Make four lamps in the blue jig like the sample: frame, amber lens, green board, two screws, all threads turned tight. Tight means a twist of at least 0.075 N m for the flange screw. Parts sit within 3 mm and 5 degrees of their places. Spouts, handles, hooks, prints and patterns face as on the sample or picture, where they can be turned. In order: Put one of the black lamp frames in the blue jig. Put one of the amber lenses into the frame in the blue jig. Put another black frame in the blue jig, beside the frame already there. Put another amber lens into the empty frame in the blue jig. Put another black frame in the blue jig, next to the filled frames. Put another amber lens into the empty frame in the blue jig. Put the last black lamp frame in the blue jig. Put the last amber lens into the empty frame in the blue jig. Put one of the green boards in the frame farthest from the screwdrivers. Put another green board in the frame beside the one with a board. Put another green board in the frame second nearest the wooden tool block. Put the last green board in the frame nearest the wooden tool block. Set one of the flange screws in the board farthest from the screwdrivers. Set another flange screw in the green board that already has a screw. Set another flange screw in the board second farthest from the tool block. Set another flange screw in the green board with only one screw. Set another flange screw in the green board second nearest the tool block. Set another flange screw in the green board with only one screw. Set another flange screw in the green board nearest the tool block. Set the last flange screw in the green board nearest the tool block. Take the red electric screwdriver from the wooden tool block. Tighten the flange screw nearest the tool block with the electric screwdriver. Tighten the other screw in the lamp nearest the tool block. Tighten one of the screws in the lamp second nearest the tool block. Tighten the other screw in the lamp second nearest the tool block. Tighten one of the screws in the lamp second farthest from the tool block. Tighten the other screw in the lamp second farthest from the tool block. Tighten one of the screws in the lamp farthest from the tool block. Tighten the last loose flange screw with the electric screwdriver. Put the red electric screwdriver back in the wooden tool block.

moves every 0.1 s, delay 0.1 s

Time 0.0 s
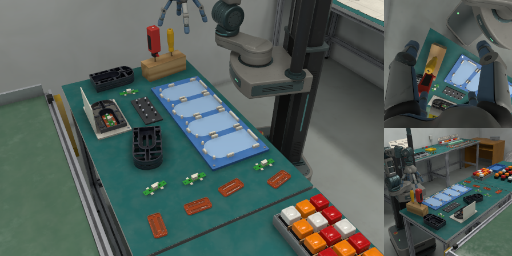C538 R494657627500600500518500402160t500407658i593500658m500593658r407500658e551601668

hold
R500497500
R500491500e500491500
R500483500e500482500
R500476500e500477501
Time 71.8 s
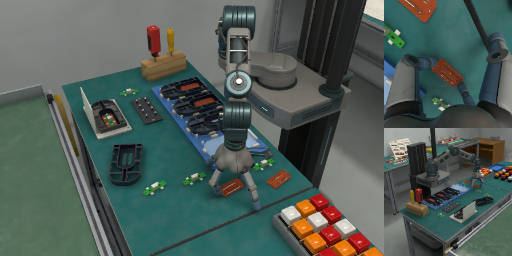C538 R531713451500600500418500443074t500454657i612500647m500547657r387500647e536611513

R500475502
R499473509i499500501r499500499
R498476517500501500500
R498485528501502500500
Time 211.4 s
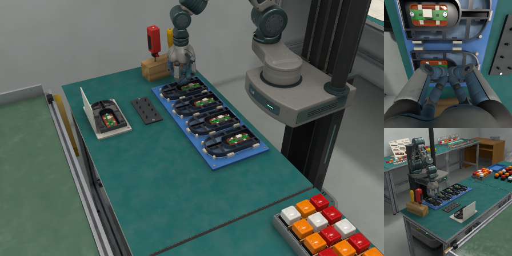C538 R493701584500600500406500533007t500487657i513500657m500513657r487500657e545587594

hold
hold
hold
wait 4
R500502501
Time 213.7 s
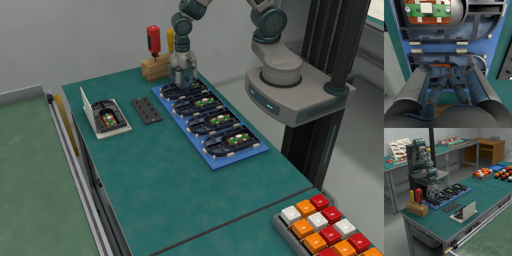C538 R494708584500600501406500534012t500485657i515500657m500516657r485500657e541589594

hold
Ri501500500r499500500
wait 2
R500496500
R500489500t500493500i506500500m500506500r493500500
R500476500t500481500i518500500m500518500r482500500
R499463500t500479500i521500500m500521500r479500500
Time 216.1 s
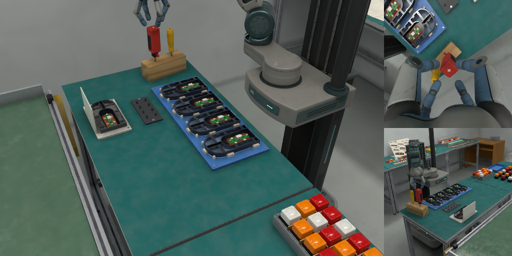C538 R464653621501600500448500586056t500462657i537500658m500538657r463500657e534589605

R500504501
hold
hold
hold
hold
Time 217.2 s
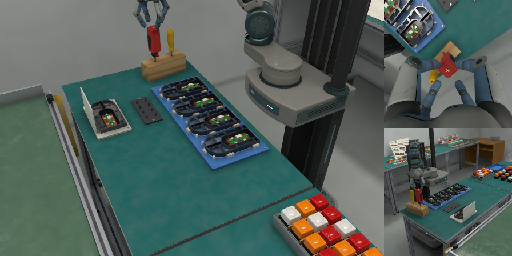C538 R464655621500600500445500584056t500462657i537500658m500538657r463500657e534589605

R500523500499499500500
R500525500
R500523500500500500500
R500520499t500504500i495500500m500496500r504500500
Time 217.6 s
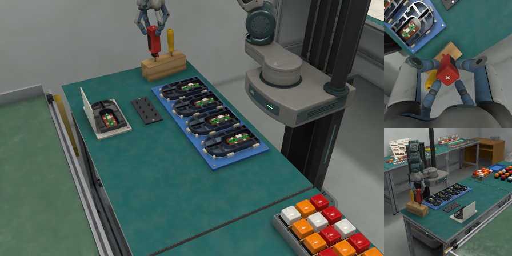C538 R464664621500600500443500582056t500462657i537500658m500538657r463500657e534590606

R500513500
R500506501t500504500i495500500m500496500r504500500
R500502500t500504500i495500500m500496500r504500500
Rt500504500i495500500m500496500r504500500
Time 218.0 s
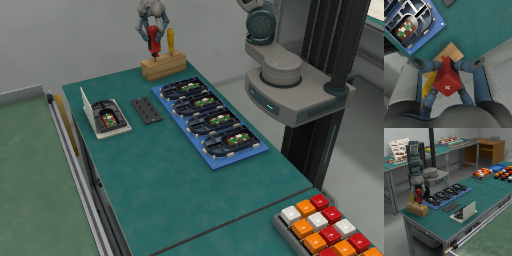C538 R464670622500600500443500582049t500466657i533500657m500534657r466500657e533591607

Rt500504500i495500500m500496500r504500500
Rt500504500i495500500m500496500r504500500
Rt500504500i498500500m500496500r504500500
Rt500499500i500500499m500496500r499500500
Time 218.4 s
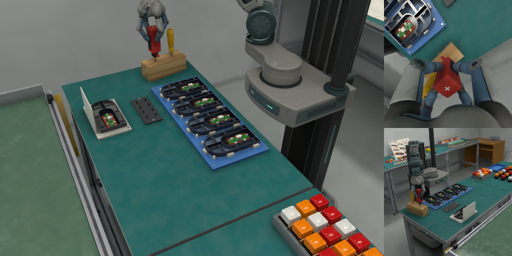C538 R463671621500600500443500582039t500471658i528500658m500529657r470500658e533591607

Rt500504498i491500496m500493497r508500497
Rt500514494i477500490m500480491r521500491
Rt500522489i466500482m500469483r533500482
Rt500523488i465500480m500467481r535500480
Rt500522489
R501496500
R501490500
R500478500
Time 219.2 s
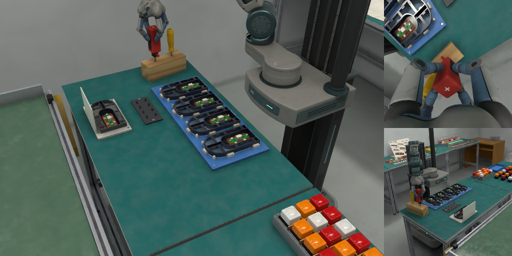C538 R464670621500600500443500582035t500473656i526500657m500527657r472500657e533591607

R500468500
R500461499e503498499
R501460498
R505467495
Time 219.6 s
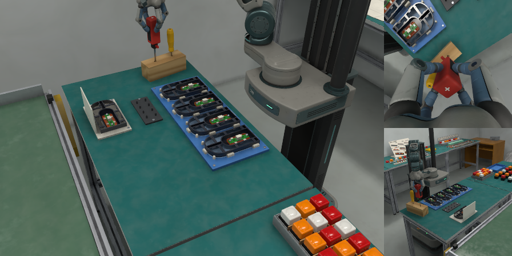C538 R463658621500600500443500582035t500473656i526500657m500527657r472500657e534589606

R509476489500499500500
R516487480
R524494472500499500500
R529498464500498500500
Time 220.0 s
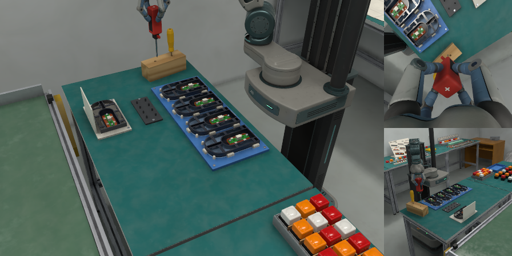C538 R467648617500600500443500582035t500473656i526500657m500527657r472500657e539586604

R532500460
R533504459500498499500
R534509460500498499500
R531517462499498499500
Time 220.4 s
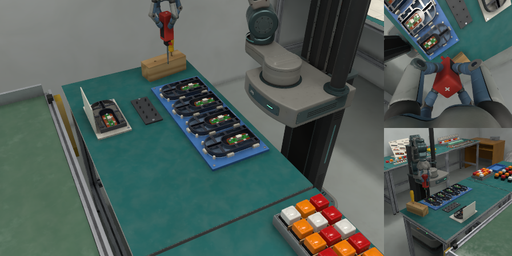C538 R480649600500600501441499580035t500473656i526500657m500527657r472500657e553581599

R527522466499498500500
R521523475
R514521484499499499500
R507514492
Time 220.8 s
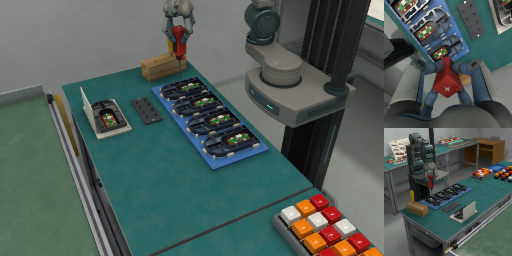C538 R492658586499600501439499579035t500473656i526500657m500527657r472500657e562579597

R502507497
hold
hold
hold
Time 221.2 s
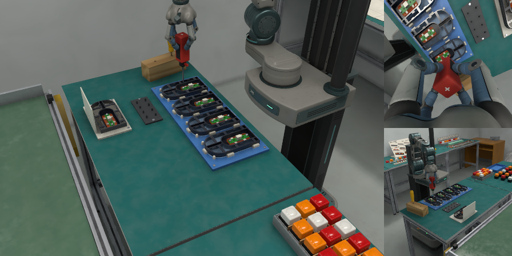C538 R494662584500600500438500579035t500473656i526500657m500527657r472500657e562579597

hold
hold
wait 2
R500502500500502500500
R501505500500503500500
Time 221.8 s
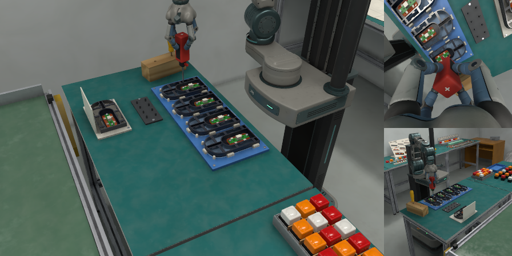C538 R493662584500600500438500579035t500473656i526500657m500527657r472500657e562579597

R501506500500504500500
R501505500500504500500
R500505500
R500505500500501500500
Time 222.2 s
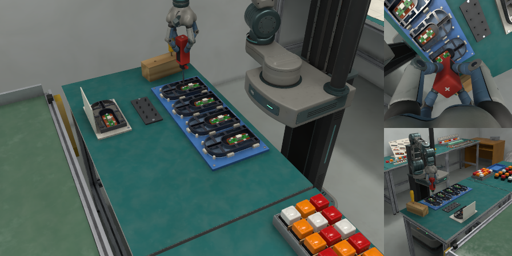C538 R494665584501600500443500582035t500473656i526500657m500527657r472500657e562579597

R500503500500501500500
R500503500500501500500
hold
R501503500
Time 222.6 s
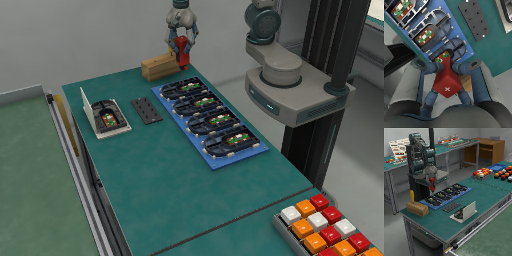C538 R493665584500600500444500583035t500473656i526500657m500527657r472500657e561579597

R501504500500501500500t500521490i466499480m500467480r534499480
Ri466499480r534499480
Ri466499480r534499480
Ri466499480r534499480
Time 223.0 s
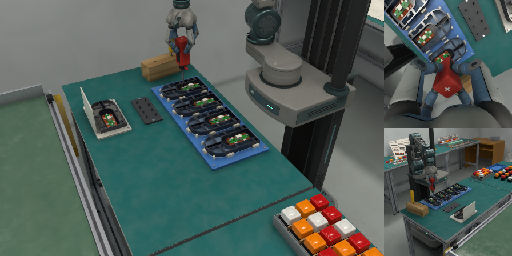C538 R494666584500600500445500583035t500473656i526500657m500527657r472500657e562579597

Ri466499480r534499480
R500503500500501500500i466499480r534499480
Ri466499480r534499480
Ri466499480r534499480
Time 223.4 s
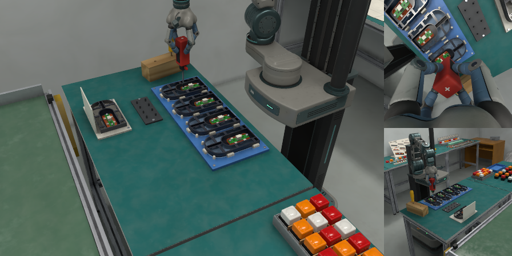C538 R494666584500600500445500584035t500473656i526500657m500527657r472500657e562579597

Ri466499480r534499480
R500503500500501499500i466499480r534499480
Ri466498480r534499480
Ri466498480r534498480
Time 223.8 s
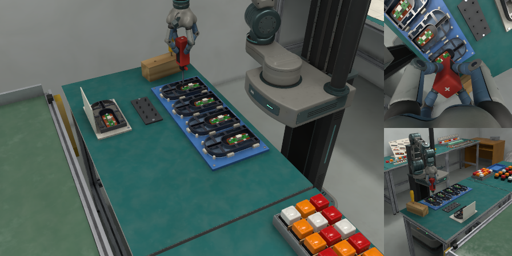C538 R494666584500600500446500584035t500473656i526500657m500527657r472500657e561579597

R500503500501501500500i466498480r534498480
Ri466498480r534498480
Ri466498480r534498480
Ri466498480r534498480
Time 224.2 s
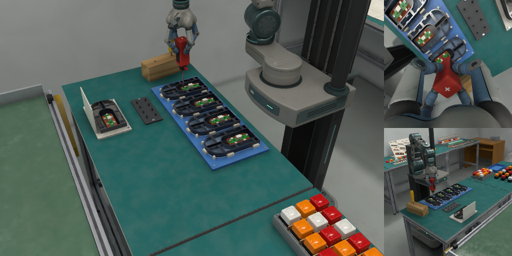C538 R494666584500600500447500585035t500473656i526500657m500527657r472500657e561579597

Ri466498480r534498480
R500503500500501500500i466498480r534498480
Ri466498480r534498480
Ri466498480r534498480
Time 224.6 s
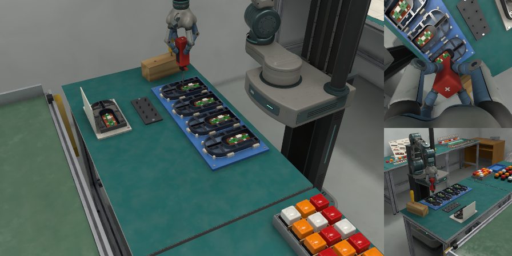C538 R494666584500600500448500585035t500473656i526500657m500527657r472500657e561579597

Ri466498480r534498480
R501503501500501500500i466498480r534498480
Ri466498480r534498480
Ri466498480r534498480
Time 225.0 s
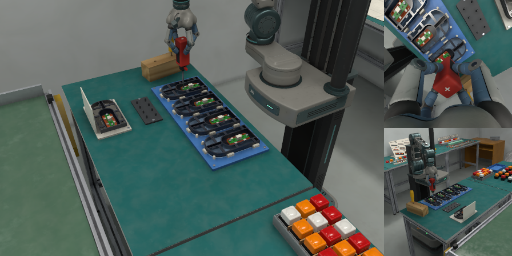C538 R494666584500600500448500586035t500473656i526500657m500527657r472500657e561579597

R500503500i466498480r534498480
R500503500500501499500i466498480r534498480
Ri466498480r534498480
Ri466498481r534498480
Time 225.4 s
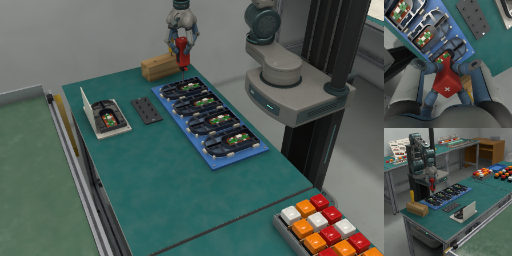C538 R494666584500600500449500586035t500473656i526500657m500527657r472500657e561579597

R500503500500501500500i466498481r534498480
Ri466498481r534498480
Ri466498481r534498480
Ri466498481r534498480
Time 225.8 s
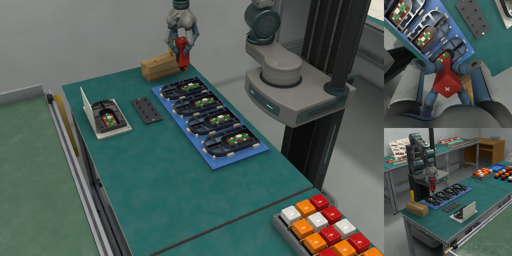C538 R494666584500600500450500586035t500473656i526500657m500527657r472500657e561579597

Ri466498481r534498480
R500503500501501500500i466498481r534498480
Ri466498480r534498480
R500504501500502500500i466498480r534498480
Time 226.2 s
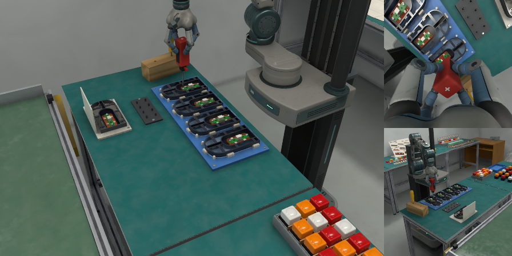C538 R494666584500600500450500587035t500473656i526500657m500527657r472500657e561579597

Ri466498480r534498480
R501504501i466498480r534498480
R500499500500500500500i466497480r534498480
Ri466497480r534497480
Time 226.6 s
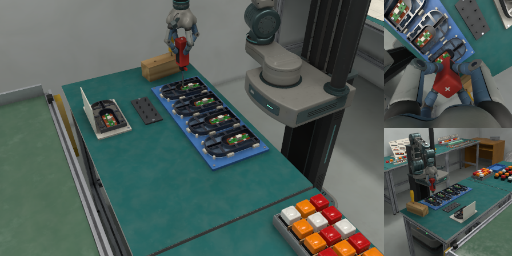C538 R493666584499600500449500586035t500473656i526500657m500527657r472500657e561579597

Ri466497480r534497480
Ri466497480r534497480
Ri466497480r534497480
R500500500500501500500i466497480r534497480
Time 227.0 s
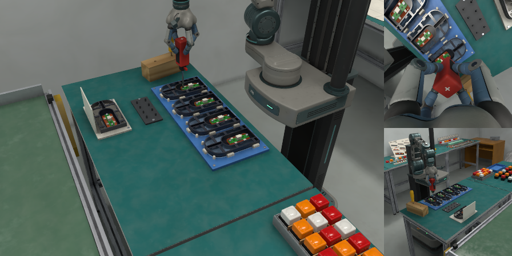C538 R493666584500600500448500586035t500472656i526500657m500527657r472500657e561579597

R500500500500494500500i466497480r534497480
R500500500500486500500i466497480r534497480
R499500500500482500500i466497480r534497480
R499499500500484500500i466497481r534497480
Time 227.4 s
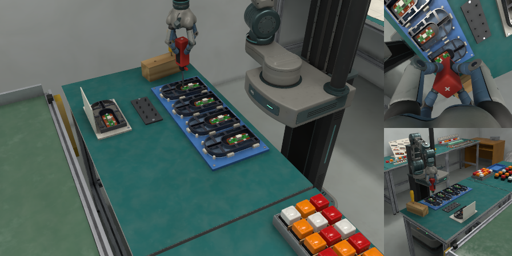C538 R493666584500600500437500577035t500473656i526500657m500527657r472500657e561579597

R500495500500491500500i466497480r534497480
R501491500i466497480r534497480
R504486502i466497480r534497480
R508485504500502500500i466497480r534497480
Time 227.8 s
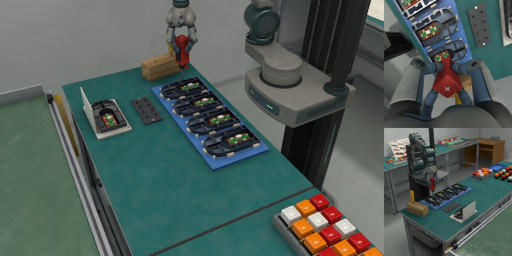C538 R494664584500600500428500569035t500472656i526500657m500527657r472500657e562579597

R517490509500505500500i466497480r534497480
R526496513500508499500i466497480r534497480
R529499514500509500500i466497480r534497480
R526500513500508500500i466497480r534497480
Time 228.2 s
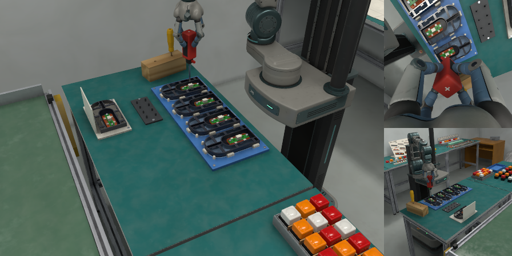C538 R502661588500600500434500575035t500473656i526500657m500527657r472500657e570579599

R518502509500505499500i466497480r534497480
R510503505500503499500i466497480r534497480
Ri466497480r534497480
Ri466497480r534497480
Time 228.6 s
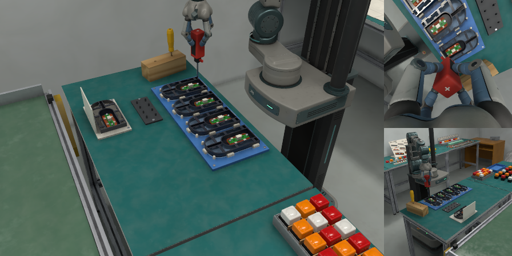C538 R509662591500600500440500580035t500472656i526500657m500527657r472500657e578579601

R500499500i466497480r534497480
Ri466497480r534497480
Ri466497480r534497480
Ri466497480r534497480
Ri466497480r534497480
Ri466497480r534497480
Ri466497480r534497480
Ri466497480r534497480
R500500500i466497480r534497480
R500502499500502500500i466497480r534497480
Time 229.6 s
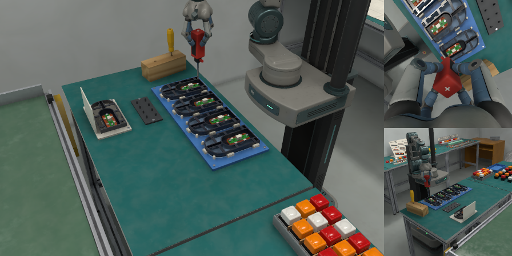C538 R509662591500600500440500580035t500473656i526500657m500527657r472500657e578579601

R500503499500503500500i466497480r534497480
R500505499500503500500i466497480r534497480
R500506500500503500500i466497480r534497480
R500505500500503500500i466497480r534497480
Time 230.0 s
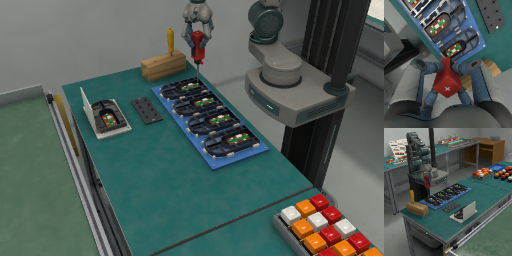C538 R509664591500600500443500582035t500473656i526500657m500527657r472500657e577579601

R500504500500502500500i466497480r534497480
R500503500i466497480r534497480
R500503500500501500500i466497480r534497480
Ri466497480r534497480
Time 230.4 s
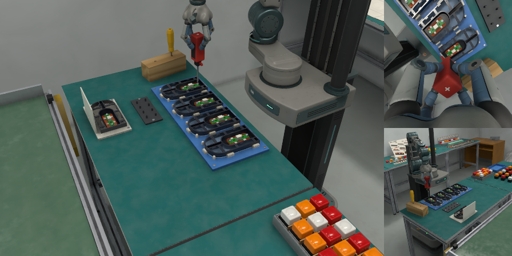C538 R508665591500600500445500584035t500473656i526500657m500527656r472500657e577579600

Rt500520491i466496481r534497480
Ri466496481r534497480
R500504500501501500500t500521490i466496480r534496480
Ri466496480r534496480
